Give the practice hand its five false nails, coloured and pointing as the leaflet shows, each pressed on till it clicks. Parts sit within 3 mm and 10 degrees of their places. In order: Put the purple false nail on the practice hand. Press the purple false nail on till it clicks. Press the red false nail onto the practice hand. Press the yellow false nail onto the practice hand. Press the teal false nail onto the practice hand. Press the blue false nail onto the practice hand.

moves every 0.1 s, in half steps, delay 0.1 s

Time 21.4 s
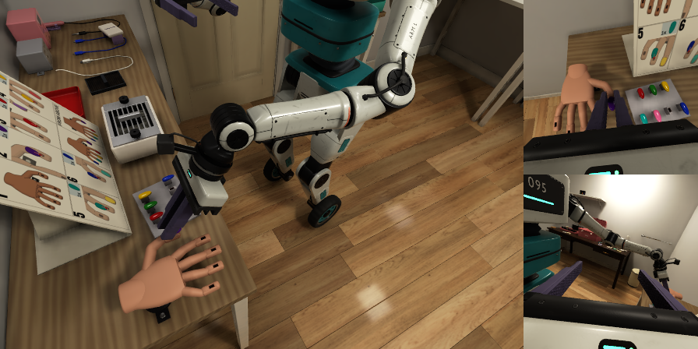C551 R475574436574513434434491425128e462599537 L454631316447580473454500589015e560577363

L500518502
L500524502
L500530500
L500530500
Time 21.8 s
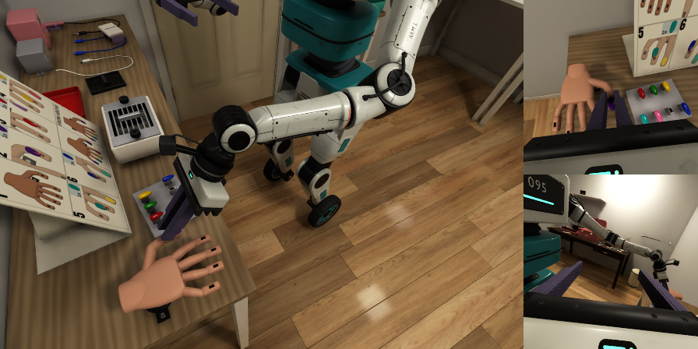C551 R475574436574513434434491425128e462599537 L454631316446580472454500589015e560577363

L500528500
L498512498
L498504498
L498502498
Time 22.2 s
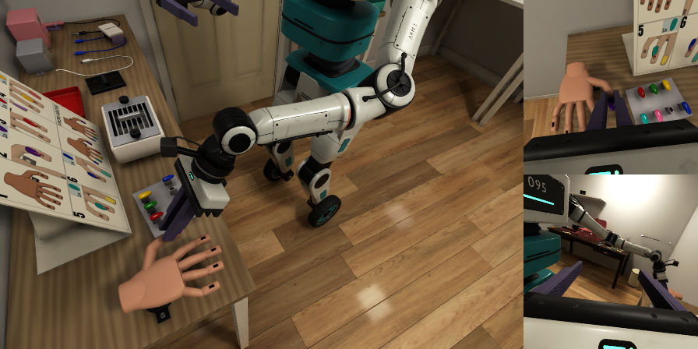C551 R475574436574512434434491425128e462599537 L455632316447580473454500589015e560577363

hold
hold
L500500500
hold
hold
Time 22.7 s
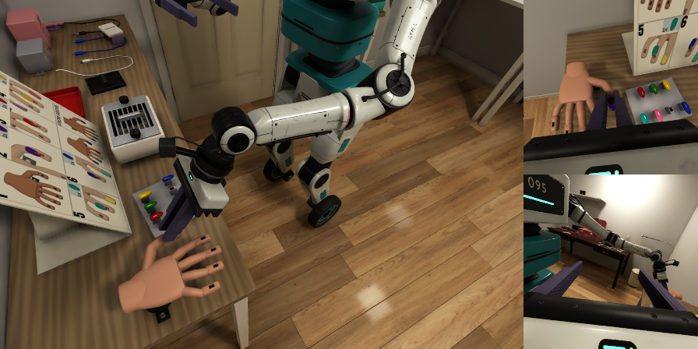C551 R475574436574513434434491425128e462599537 L455632316447580473454500589015e560577363

hold
L500500500500500500510
L500500500500500500508
hold
hold
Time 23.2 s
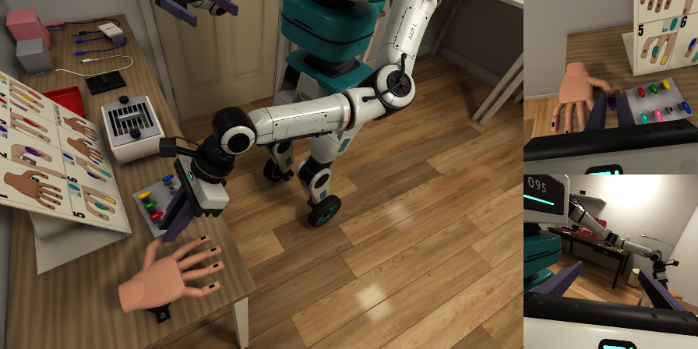C551 R475574436574513434434491425128e462599537 L455632316447580473454500589025e560577363

hold
hold
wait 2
L489502510500498500500
L479504521498494502500
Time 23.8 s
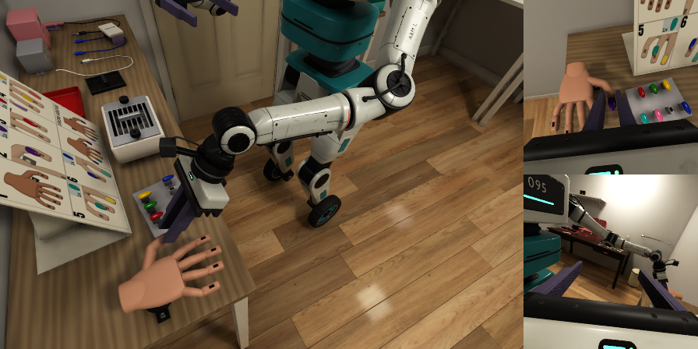C551 R475574436574513434434491425128e462599537 L454632317447580472454500589023e559577363

L471504536498490502500
L457506556501490504500
L444506576503492506500
R495502505 L428508596505496509500
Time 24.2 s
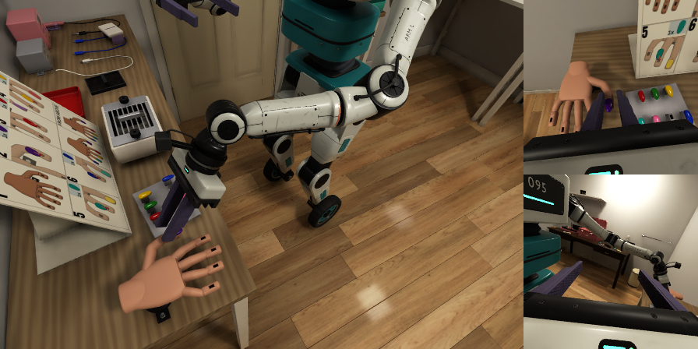C551 R475574435574513434435491425128e462599536 L453632317453579461443506582029e557578365

L420508610510502511500
R495502505 L497498504500500500500 B500500500
L496498503502504500500
L491500509504502501507
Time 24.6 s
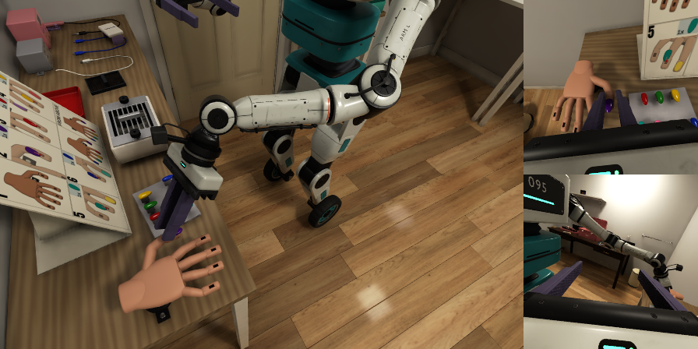C551 R475574436574512434434491425128e462599536 L453632316457577453439513578025e555578366

R500498500
R502498498 L498504512
R500500498 L499504508
hold
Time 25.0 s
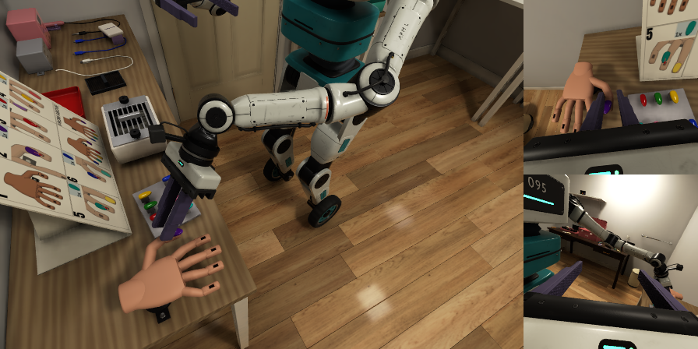C551 R475574435574513434434491425128e462599536 L452632317456577454439511578032e555578366

R500500500
hold
L500504502
R498500502 L500504502
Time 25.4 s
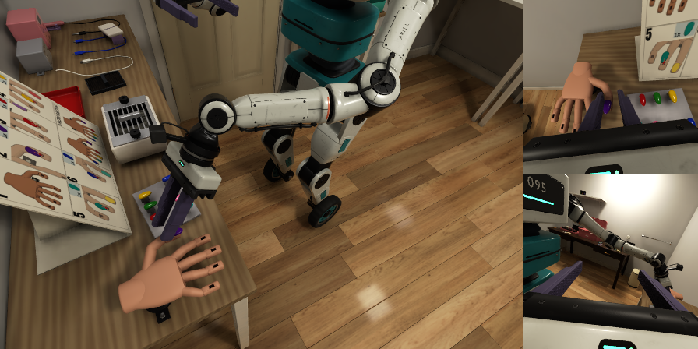C551 R475574435574513434435491425128e462599536 L452632317456578455439510578032e555578366

L500504502502504502500
L506504499506508501500
L512504496512514502500
L514504496514522502500
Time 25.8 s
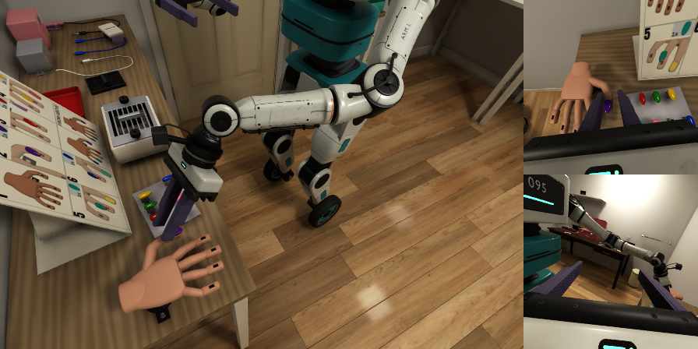C551 R475574435574512434435491425128e462599536 L453632317452579461444506582032e557578364

L512500496513522504500
L508498501510516503500
L504498501506510501500
hold
